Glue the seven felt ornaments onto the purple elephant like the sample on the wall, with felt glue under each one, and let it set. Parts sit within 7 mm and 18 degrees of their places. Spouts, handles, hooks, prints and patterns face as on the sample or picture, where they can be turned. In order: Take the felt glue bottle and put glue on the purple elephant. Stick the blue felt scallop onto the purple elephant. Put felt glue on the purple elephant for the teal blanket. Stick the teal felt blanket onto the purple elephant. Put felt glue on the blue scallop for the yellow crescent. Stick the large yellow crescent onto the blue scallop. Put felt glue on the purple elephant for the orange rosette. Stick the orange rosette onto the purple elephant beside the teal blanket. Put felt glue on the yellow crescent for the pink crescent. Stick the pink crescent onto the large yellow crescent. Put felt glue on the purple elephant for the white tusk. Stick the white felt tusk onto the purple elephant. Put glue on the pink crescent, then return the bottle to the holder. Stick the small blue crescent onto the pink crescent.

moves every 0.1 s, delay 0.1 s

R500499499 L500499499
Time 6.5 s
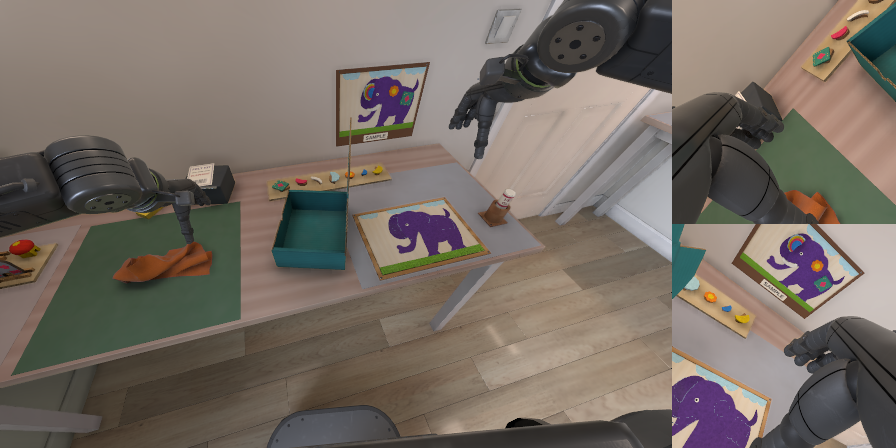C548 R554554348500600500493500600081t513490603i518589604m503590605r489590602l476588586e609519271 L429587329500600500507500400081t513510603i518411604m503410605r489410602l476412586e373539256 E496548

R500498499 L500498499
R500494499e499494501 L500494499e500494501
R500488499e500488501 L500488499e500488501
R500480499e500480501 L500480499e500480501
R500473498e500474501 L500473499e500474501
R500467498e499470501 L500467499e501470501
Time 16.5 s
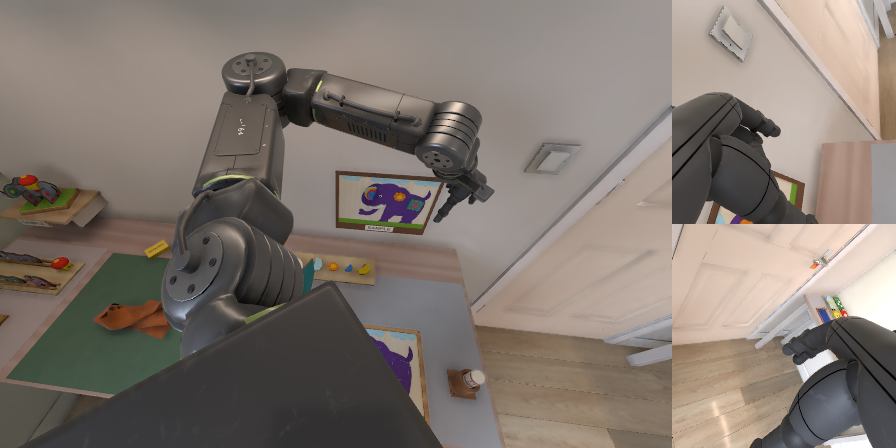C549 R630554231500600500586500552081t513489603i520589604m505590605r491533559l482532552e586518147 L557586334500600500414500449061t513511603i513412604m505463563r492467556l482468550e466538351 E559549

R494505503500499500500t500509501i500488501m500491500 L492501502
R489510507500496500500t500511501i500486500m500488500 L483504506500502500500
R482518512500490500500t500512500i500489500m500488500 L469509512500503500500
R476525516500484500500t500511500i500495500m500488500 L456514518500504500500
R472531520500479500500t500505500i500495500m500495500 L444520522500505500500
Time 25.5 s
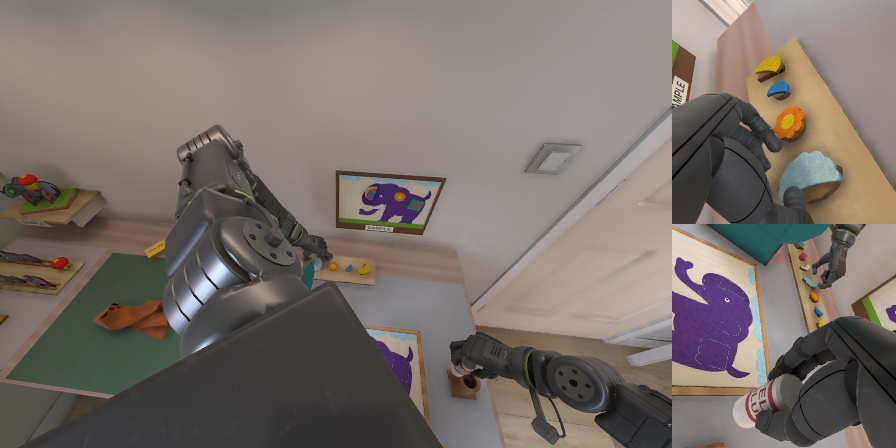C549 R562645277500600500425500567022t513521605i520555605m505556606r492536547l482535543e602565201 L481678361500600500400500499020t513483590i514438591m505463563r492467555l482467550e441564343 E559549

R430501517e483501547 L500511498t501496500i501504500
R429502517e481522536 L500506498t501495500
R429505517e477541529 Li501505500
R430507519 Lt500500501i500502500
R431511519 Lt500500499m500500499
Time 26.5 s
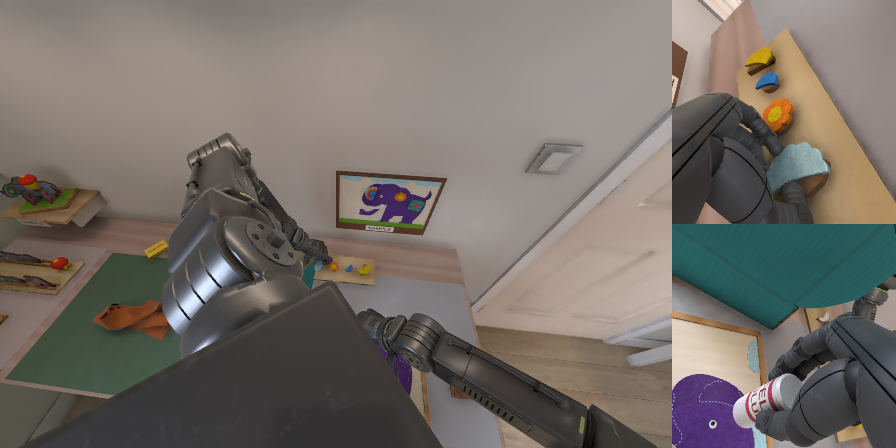C549 R510654292500600499425500566022t513521605i520555605m505556606r492536547l482535543e582585228 L482681360500600500400500499015t514480590i514442591m505463559r492467553l482467547e444568343 E559549

R480528504e470539492 L500499499i501506498m500500497r500500498l501499498
R490523501e479528491 L500496499
R496517500e486520492 L500491499m500500498r500500498l500500498
R498510499 L500486499m500500498r500499498l500500498
L500482499
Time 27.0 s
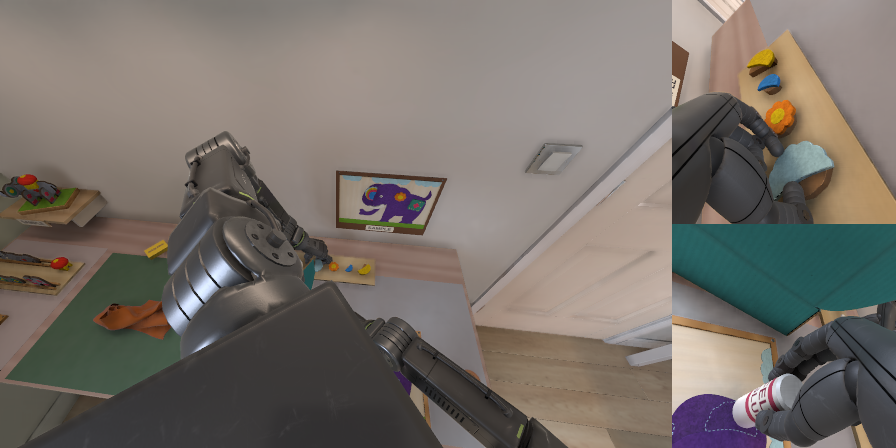C549 R503663294500600500425500566022t513521605i520555605m505556606r492536547l482535543e570600226 L482681360500600500400500499015t514480591i514443591m505463555r492467550l482466545e443567343 E559549

L500480499
R500499498 L500482498500500499500t501494498m500499498r500499499l500499499
R501494498 L499487499
R504485497e503501494
R512473495e508503486
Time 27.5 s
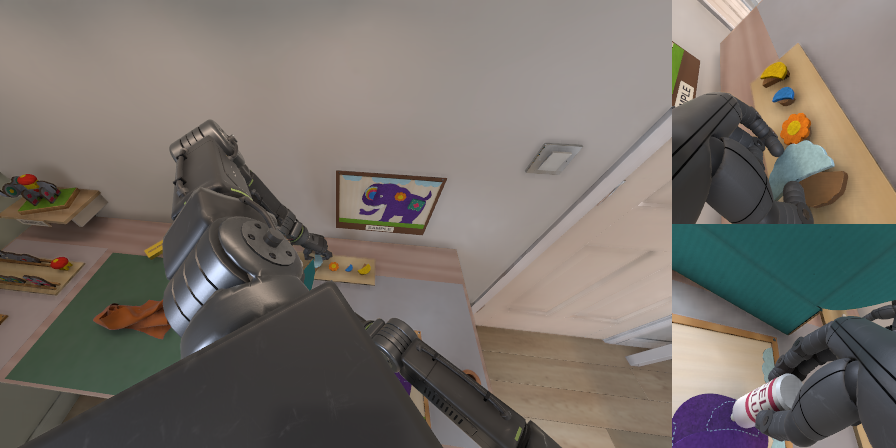C549 R503663294500600500425500566022t513521605i520555605m505556606r492536547l482535543e570602226 L482674360500600500400500499015t514480591i514443591m505462552r492465548l482465543e440561343 E559549

R524464492e515502479 Lt500495498r500499499
R540462487e527494474
R553465484
R563471481
R569477480
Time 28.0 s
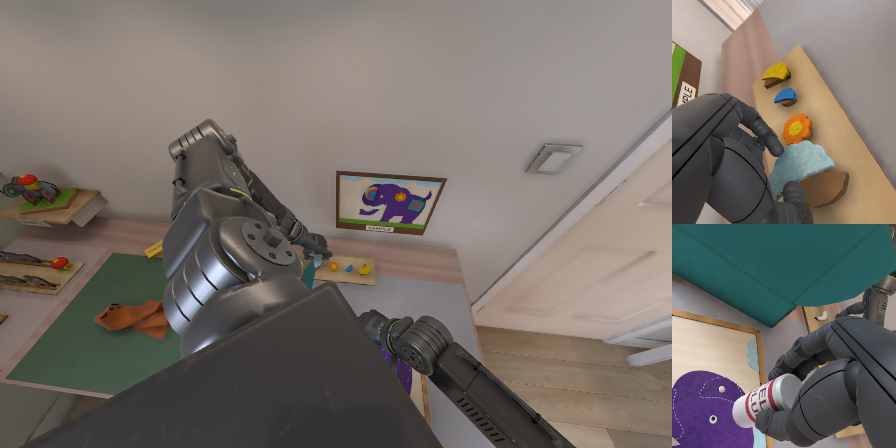C549 R516651290500600500425500566022t513521605i520555605m505556606r492536547l482535543e577601218 L482674360501600500400500499015t514480591i514443591m505462552r492464547l482465543e440561343 E559549

R571483478
R572488478
R573492477
R573495478
R573497478
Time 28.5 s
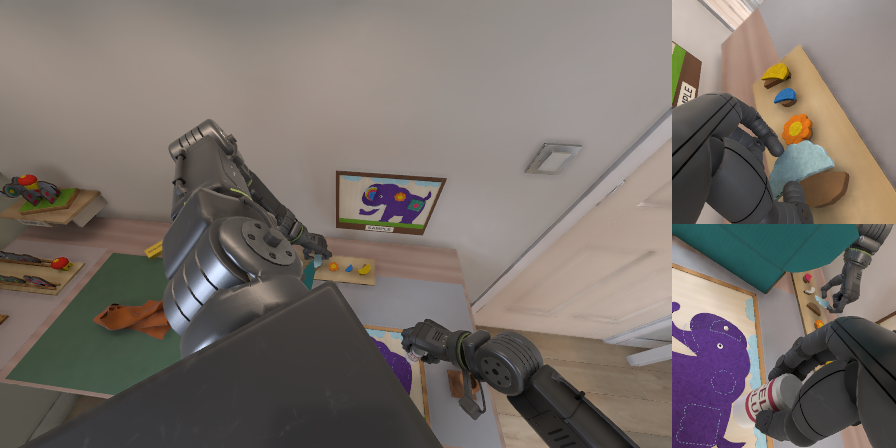C549 R543645282500600500425499566022t513521605i520555605m506556606r492536547l482535543e591592202 L481674360500600500400500499015t514480591i514443591m505462552r492464547l482465543e439561343 E559549

R572499478
R568500479
R561501481
R547501485
R532501489
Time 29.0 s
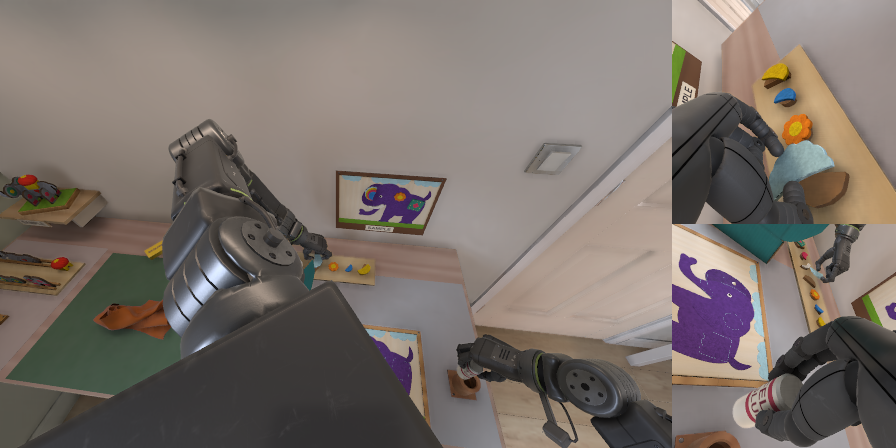C549 R570645275499600500425499566022t513521605i520555605m505556606r492536547l482535543e596587190 L481674361500600500400500499015t514480591i514443591m505462552r492464547l482465543e439561343 E559549

R518500493
hold
hold
hold
hold
L503496497500501500500
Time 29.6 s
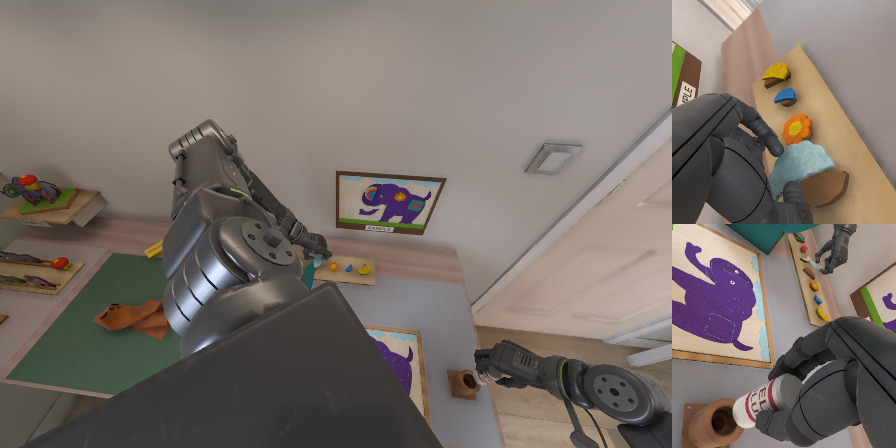C549 R577646273500600500425500566022t513521605i520555605m506556606r492536547l482535543e597586187 L481674360500600500400500499015t514480591i514443591m505462552r492464547l482465543e439561343 E559549

L507493495500503500500
L511491493500509500500
L513492491500515500500
L515493490500520500500
L516494488500524500500
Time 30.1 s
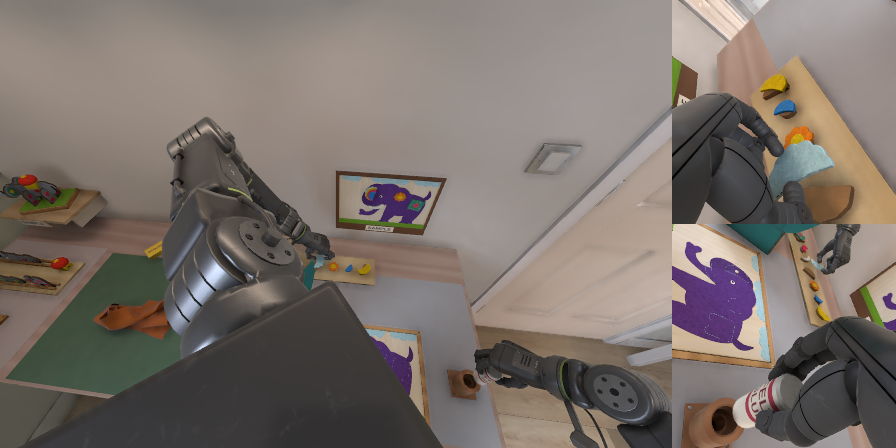C549 R577646273500600500425500566022t513521605i520555605m505556606r492536547l482535543e597586187 L484672359500600500400500506015t514480591i514443591m505462552r492464547l482465543e439560343 E559549

L518494487500526500500
L518495487500527500500
L518495487500527501500
L518496487500527501500
L518496486499527501500
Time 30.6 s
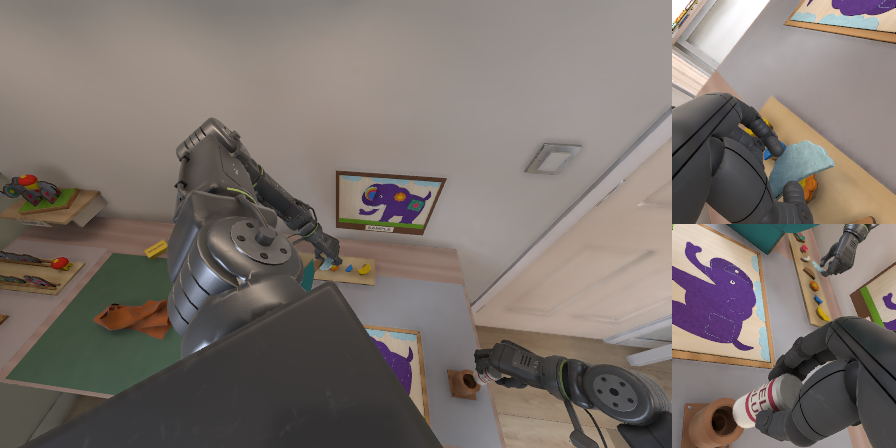C549 R576646273500600500425500566022t513521605i520555605m505556606r492536547l482535543e596586187 L491670355500600500408500539015t514480591i514443591m505462552r492464547l482465543e442562344 E559549

L518496485499527500500
L518496485500527500500
L518496484500526500500
L518497484500526500500
L518497484500526500500
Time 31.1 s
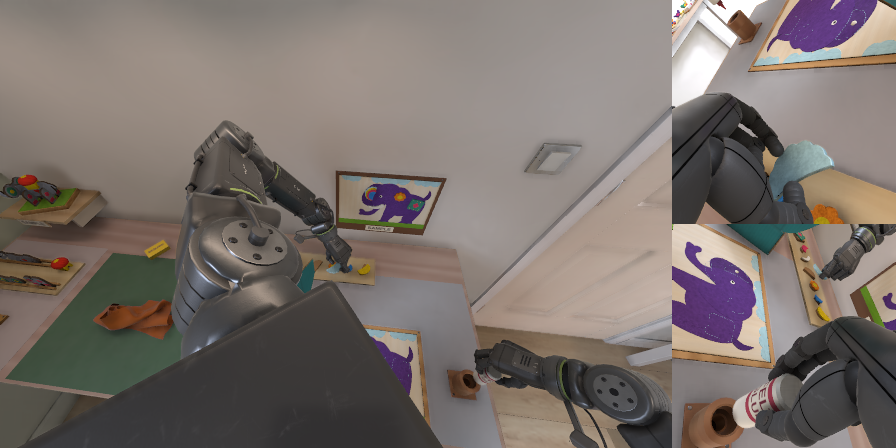C549 R576646273500600500425500566022t513521605i520555605m506556606r492536547l482535543e596586187 L498669349500600499428500570015t514480591i514443591m505462552r492464547l482465543e448564346 E559549

L518497483500527501500e527505507
L518497483500527501500
L518497483500527500500
L518497483500527500500t499494498i501505499
L517497482500527500500
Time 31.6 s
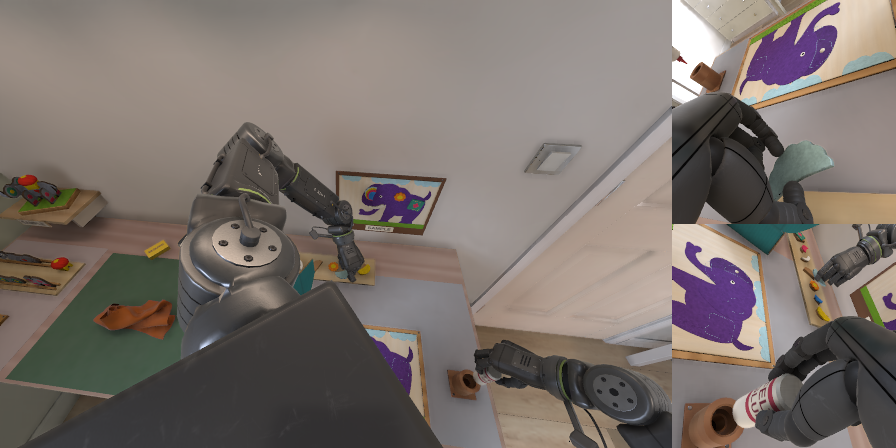C549 R576646273500600500425500566022t513521605i520555605m505556606r492536547l482535543e596586187 L505668343499600499458500591015t514480591i514443591m505462552r492464547l482465543e457566349 E559549

L517497481500527500500
L516497480500526500500
L515498479500526500500
L515498479500526500500
L515498478500527500500
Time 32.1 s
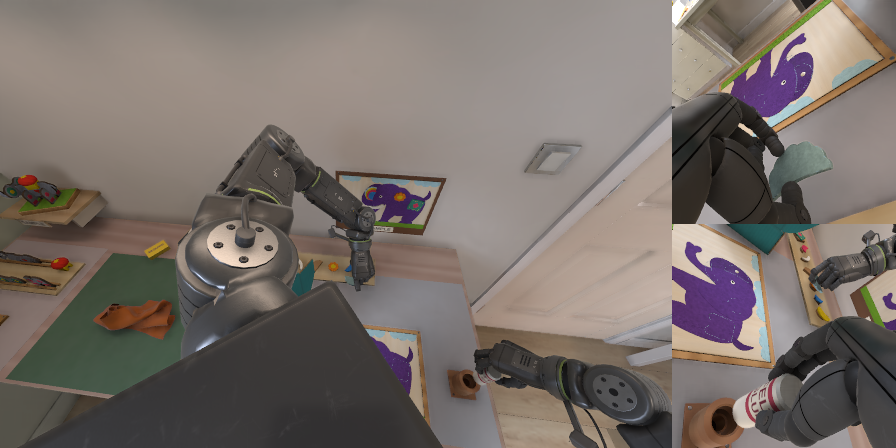C549 R576646273500600500425500566022t513521605i520555605m505556606r492536547l482535543e596586187 L512667336499600500493500600015t513479591i514443592m505462552r492464547l482465543e467568350 E559549

L514498478500527500500
L513498477500527501500
L512499476500527500500
L511499475500527500500
L509499475500526500500
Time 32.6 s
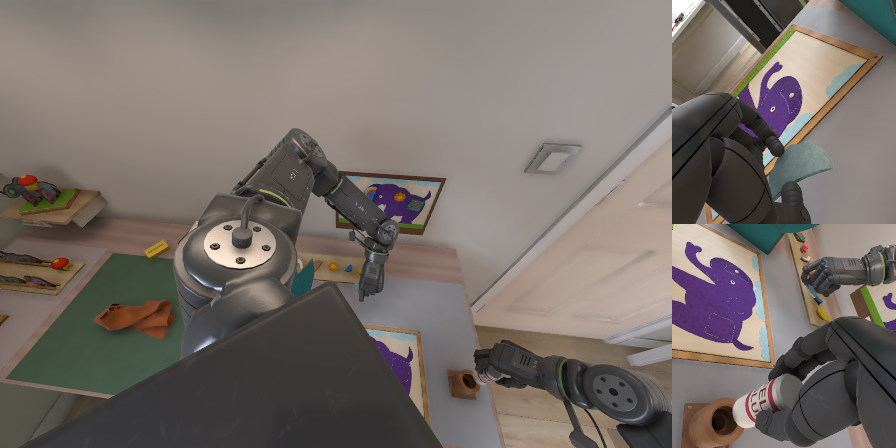C549 R576646273500600500425500566022t513521605i520555605m505556606r492536547l482535543e596586187 L517667328498600500529501596015t513479591i514443592m505462552r492464547l482465543e478569350 E559549

L508499475501526500500e533502495
L506500474500526500500
L504500473500527500500
L501501473500527500500
L499501473500527500500
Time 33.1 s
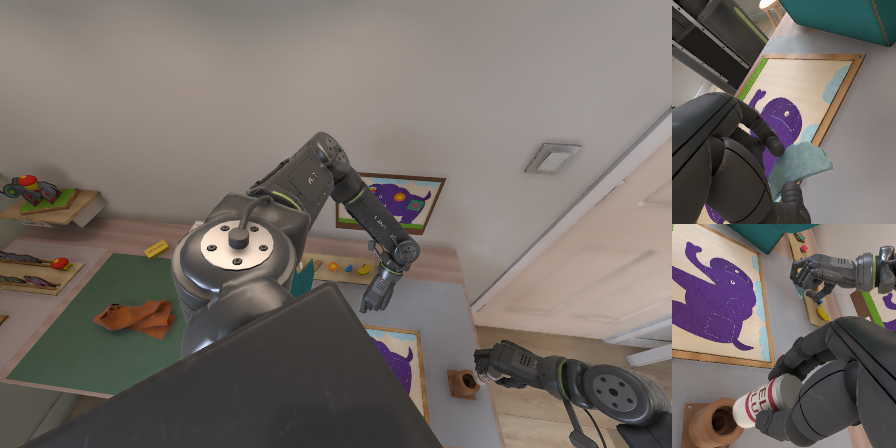C549 R576646273500600500425500566022t513521605i520555605m505556606r492536547l482535543e596586187 L520667318499600501561500579015t513479591i514443592m505462552r492464547l482465543e489570348 E559549

L496502473500527500500
L494502473500526500500
L491503473500526500500
L488504474500526500500
L486504476500527500500
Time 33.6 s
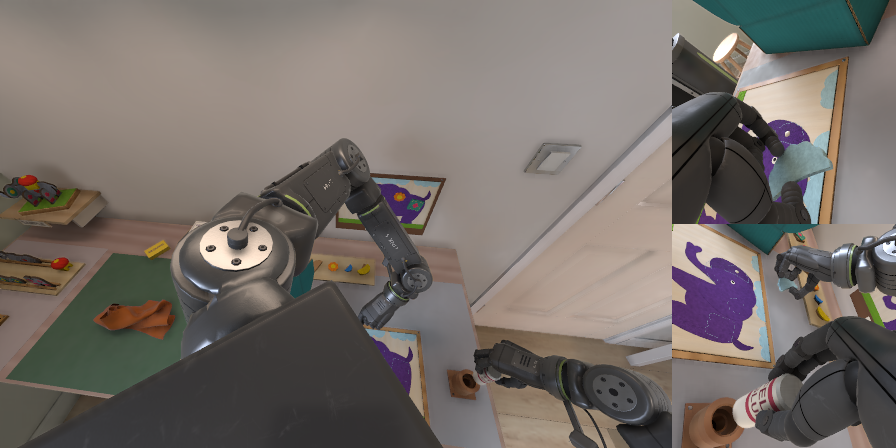C549 R576646273500600500425500566022t513521605i520555605m505556606r492536547l482535543e596586187 L519668308499600501586500552015t513479591i514443592m505462552r492464547l482465543e498572345 E559549

L483505477499527500500
L482505479499527500500t502495498i501506498e521505489
L480506480499527500500
L479506482499527500500
L478508483500526500500
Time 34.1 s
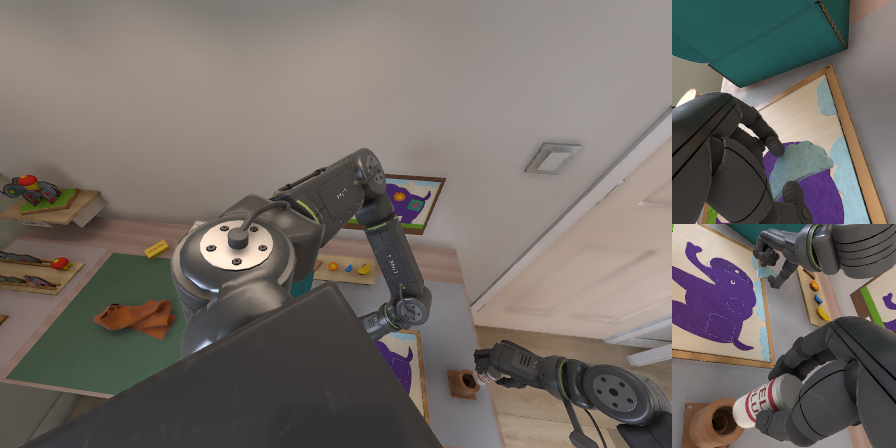C549 R576646273500600500425500566022t513521605i520555605m505556606r492536547l482535543e596586187 L513670299499600501598500518015t514479591i514443592m505462552r492464547l482465543e506574341 E559549

L476509484500524500500
L476511486500521500500
L480513489499514500500
L483514492
L490511495500503500500
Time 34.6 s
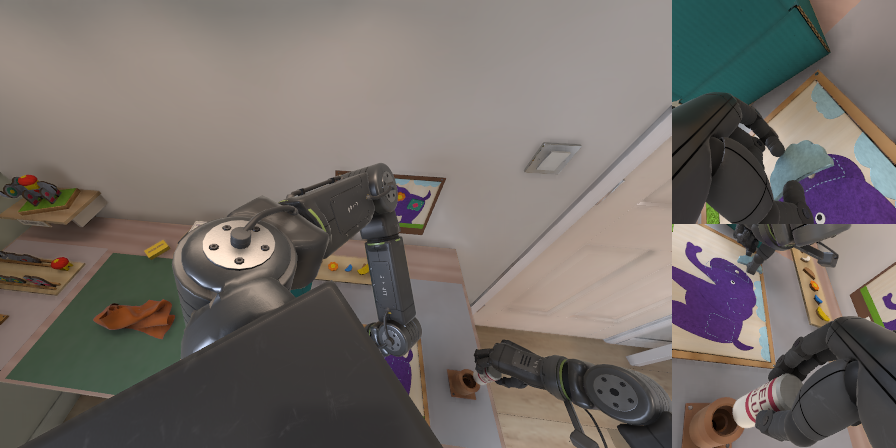C549 R576645273500600500425500566022t513521605i520555605m505556606r492536547l482535543e596586187 L504674294500600500599501486015t514479591i514443592m505462552r492464547l482465543e512578336 E559549

R499500500
hold
L499500499
hold
hold
L499505499
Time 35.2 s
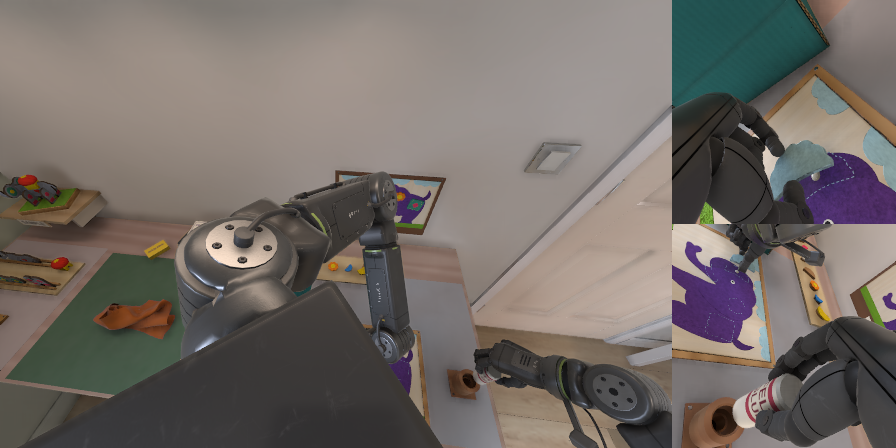C549 R576646273500600500425500566022t513521605i520555605m505556606r492536547l482535543e596586187 L502677293499600500599501484015t514479591i514443592m505462552r492464547l482465543e512581335 E559549

L499511499
L499516500
Rt502509498i500496499m499495498 L499517500e496513495
L499515500e493513497
L499513499e491513498
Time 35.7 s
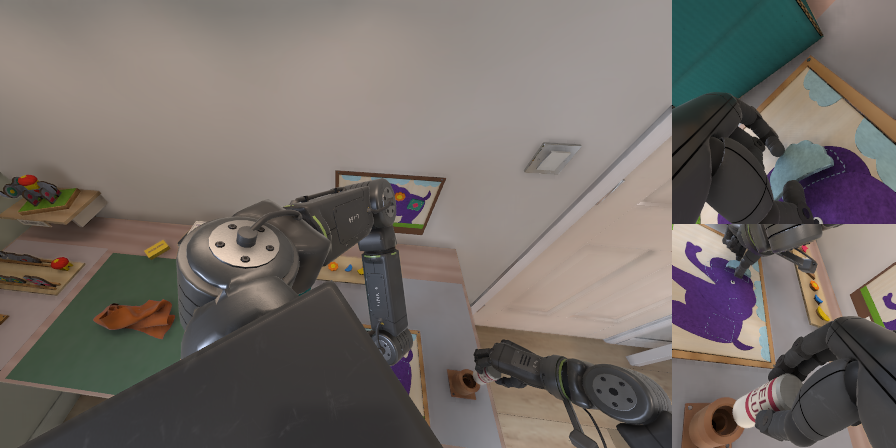C549 R576646273500600500425500566022t514521605i520555605m505556605r492536547l482535543e596586187 L502681293499600500599501484015t514479591i514443592m505462552r492464547l482465543e511584333 E559549

hold
L499504499t499496498i500504498
Rt499508498i500497499m500496499 Lt500499500i500502500
Rt499506498m500497499r500500501l500499501 L499501500t500501500i500499500
L499500500t500502500
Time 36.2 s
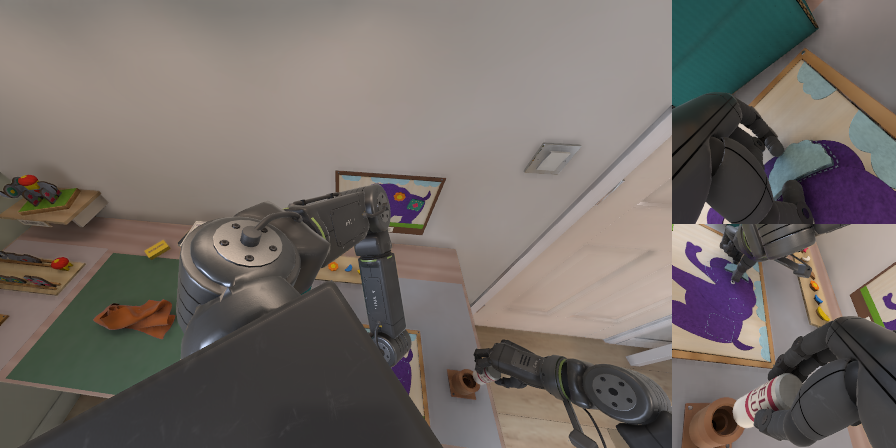C549 R576646273500600500425500566022t514521605i520555605m505556605r492536547l482535543e596586187 L502684293499600500599501484015t514479590i514442592m505462552r492464547l482465543e509587333 E559549

Lt500503500i500498500
Ri499498500r500500501l501500501 Lt500503500i500497500
Li500496500
Lm500500502r500500501l500501501
Lm500501505r500502503
